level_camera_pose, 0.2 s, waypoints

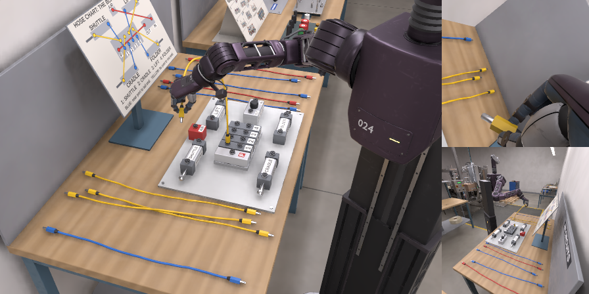R -110 687 994, -10 96 25, -99 -7 -13, 1, tips 15 31 104, 13 51 106, 5 38 52, -8 36 47, -18 35 43. Base. Camera 1839, 0 64 77, 100 1 0
R472672498490596525401493487001t500500500i500500500m500500500r500500500l500500500 B500500500

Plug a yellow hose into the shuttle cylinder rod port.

R472685501482586549402489482000t499517493i503481492r500499500
